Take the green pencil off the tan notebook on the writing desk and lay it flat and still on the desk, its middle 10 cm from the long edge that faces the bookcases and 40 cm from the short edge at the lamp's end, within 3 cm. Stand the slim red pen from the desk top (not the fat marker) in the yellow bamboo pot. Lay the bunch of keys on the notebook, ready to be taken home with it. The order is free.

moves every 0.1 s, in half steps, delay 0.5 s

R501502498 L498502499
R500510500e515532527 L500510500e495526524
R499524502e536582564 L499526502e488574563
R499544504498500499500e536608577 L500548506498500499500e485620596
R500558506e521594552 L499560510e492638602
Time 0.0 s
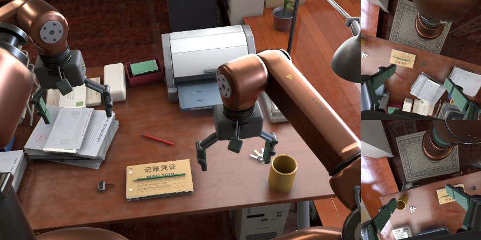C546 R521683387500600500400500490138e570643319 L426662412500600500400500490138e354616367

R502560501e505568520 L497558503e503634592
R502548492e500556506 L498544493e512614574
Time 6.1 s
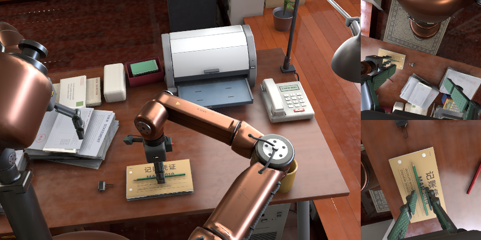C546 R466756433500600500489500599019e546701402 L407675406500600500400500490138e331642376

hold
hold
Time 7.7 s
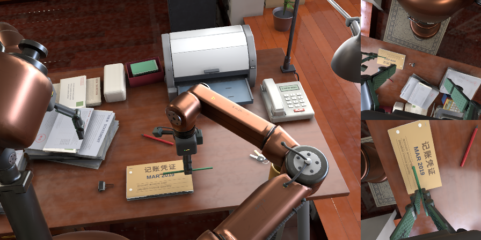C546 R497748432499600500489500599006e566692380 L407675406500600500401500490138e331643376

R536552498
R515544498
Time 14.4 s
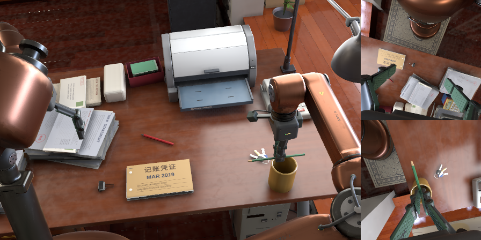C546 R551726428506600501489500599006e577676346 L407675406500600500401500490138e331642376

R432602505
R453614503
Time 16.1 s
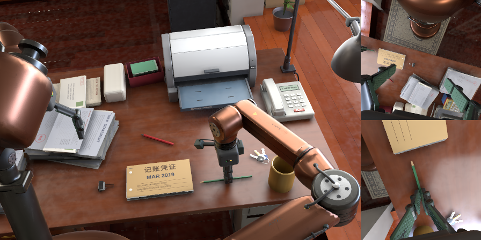C546 R522760431506600501489500599009e575691365 L407675406500600500401500490138e331642376

hold
R499486502e499486498
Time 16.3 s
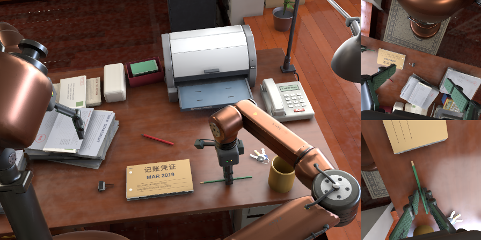C546 R522760431506600501489500599022e575691365 L407675406500600500401500490138e331642376

R495466505499502502500
R473446521500508508500
R449440540499516518508
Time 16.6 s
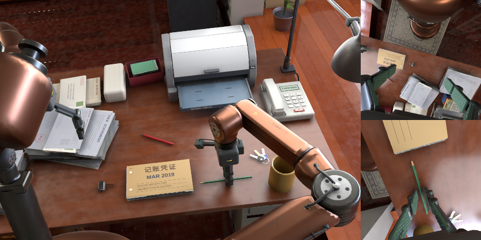C546 R522760431506600501489500599022e575691365 L407675406500600500401500490138e331642376

R425448560499522525500
R413460571500526529500
R408472575501528532500
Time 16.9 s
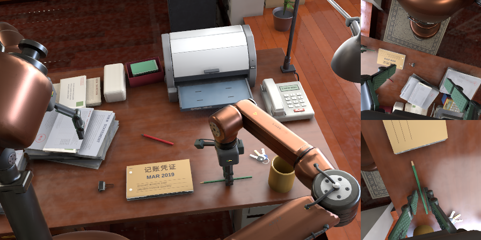C546 R522758432506600501490500599022e574689365 L407675406500600500400500490138e331643376

R408478575503528534500
R408482575505528533500
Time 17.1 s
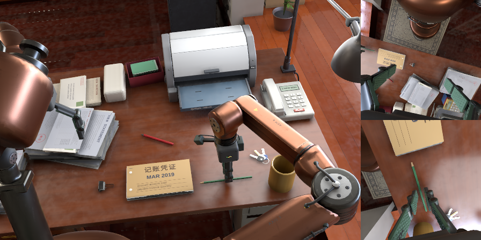C546 R518752434501600500494500600022e573690368 L407675406500600500400500490138e331643376

R408484575507528533500
R405490577510528532500
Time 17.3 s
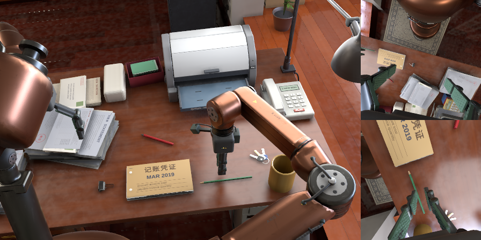C546 R512749439495600500499500600030e570692374 L407675406500600500400500490138e331643376

R408494575512528532500
R410502574512528531500e474522532
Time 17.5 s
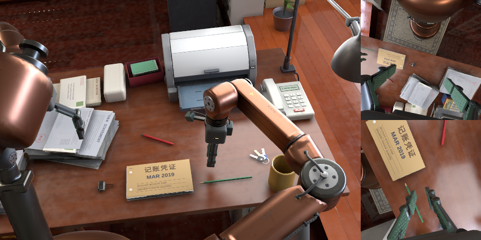C546 R502746447482598501510501599030e567695379 L407675406500600500400500490138e331643376

R418510570513526529500e478522525
R436522555510522522500
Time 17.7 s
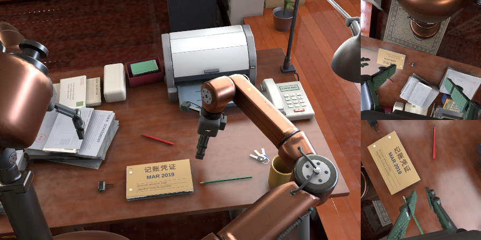C546 R496744453475597503517501599030e564698384 L407675406500600500400500490138e331643376

R458530536508514515500
R480526517506508508500
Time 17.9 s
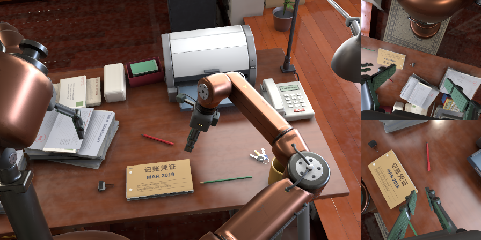C546 R487743459466594508525501597030e561700388 L407675406500600500400500490138e331643376

hold
R498504499
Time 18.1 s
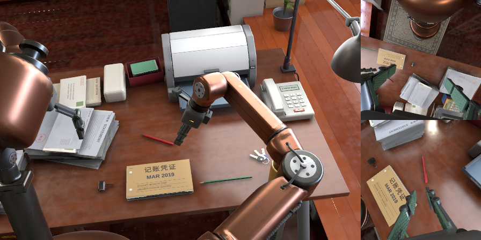C546 R479743466459590514533501594030e559703391 L407675406500600500401500490138e331642376

hold
hold
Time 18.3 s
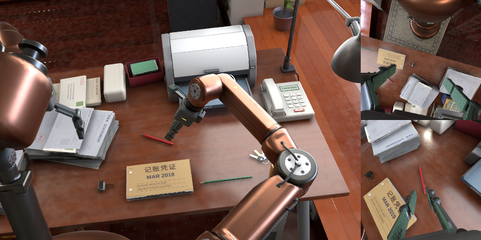C546 R473746472454586520540501592030e558705392 L407675406500600500401500490138e331642376

R502516501
R504530499500498500500
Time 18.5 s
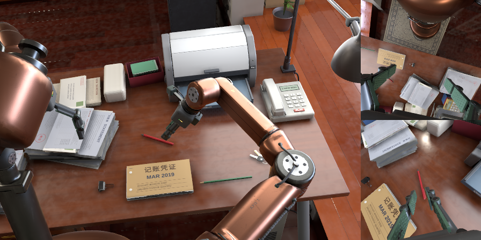C546 R472747473452585521541500591030e558706392 L407675406500600500401500490138e331642376

R504550499
R504558499
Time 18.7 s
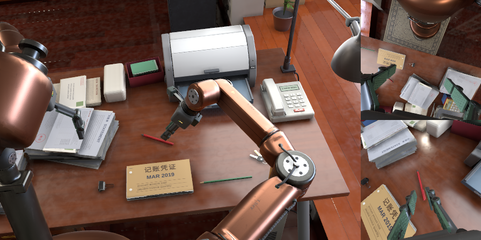C546 R472747472452585522541500591030e558706392 L407675406500600500400500490138e331642376

R502554499
R500540500
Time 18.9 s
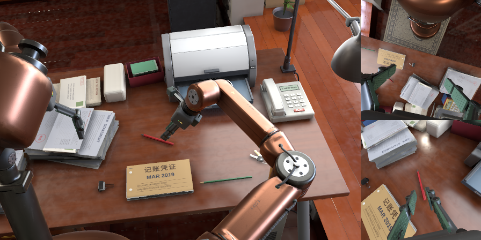C546 R472747472452585522541500591030e558706392 L407675406500600500401500490138e331642376

R500524500
hold
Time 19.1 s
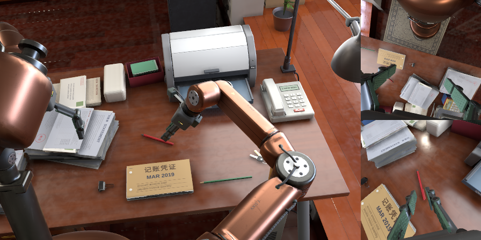C546 R472751473452585521540500591030e558708391 L407675406500600500401500490138e331642376

hold
R501506498500500500490
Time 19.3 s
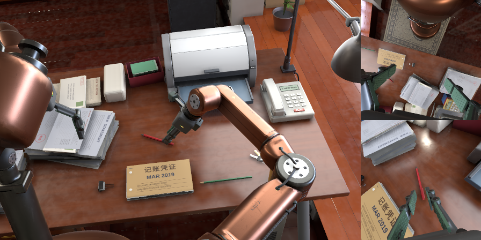C546 R473756473452585521540500591030e559710391 L407675406500600500401500490138e331642376

R500506500500500500490
R500506500500500500490
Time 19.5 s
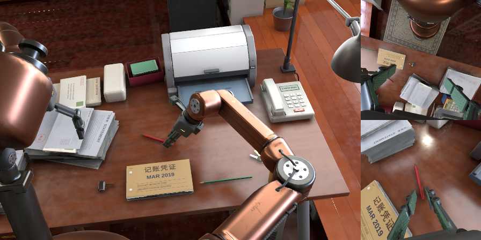C546 R473759472452585521540500592030e559711391 L407675406500600500401500490138e331642376

R500506500500500500490
R500506500500500500490
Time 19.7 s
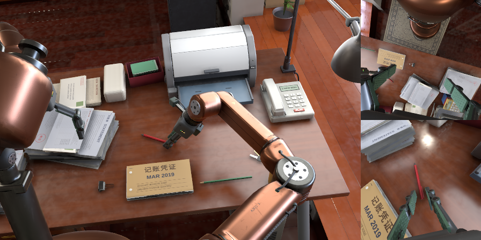C546 R473759473452585521540500592030e559711391 L407675406500600500401500490138e331642376

R501506498500500500483
hold
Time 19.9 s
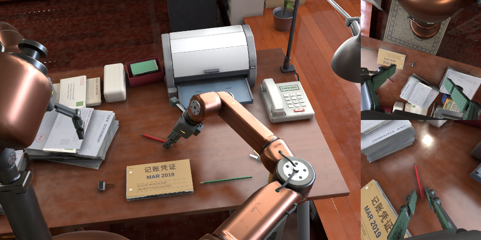C546 R473759472452585521540500592025e559711391 L407675406500600500401500490138e331642376

hold
hold
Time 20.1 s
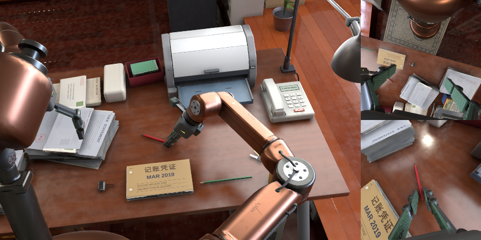C546 R473759473452585521540500592013e559712391 L407675406500600500401500490138e331642376

hold
R502484499
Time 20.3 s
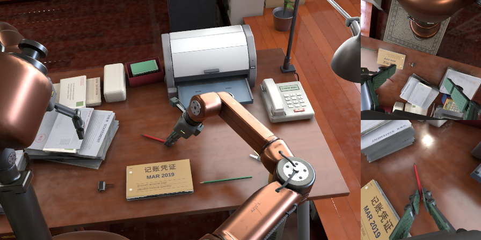C546 R473759473452585521540500592012e559712391 L407675406500600500401500490138e331642376

R508460494499498496500
R531432486495492488500
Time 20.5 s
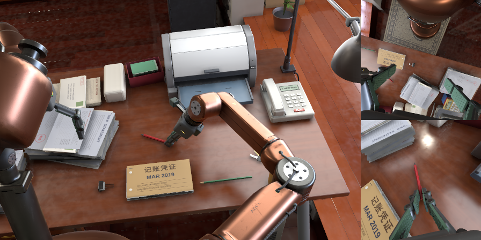C546 R473759473452585521540500592011e559712391 L407675406500600500401500490138e331642376

R558418473491484481500
R586418462489478472500
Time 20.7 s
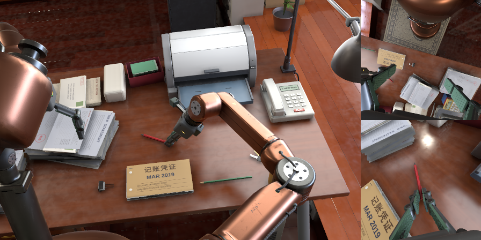C546 R473759473452585521540500592011e559712391 L407675406500600500401500490138e331642376

R600424456488472468500
R607432452490472464500
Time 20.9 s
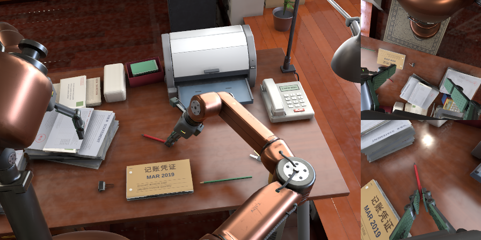C546 R473757472452585521540500592011e559710391 L407675406500600500400500490138e331642376

R610436450490470464500
R612440451492472462500
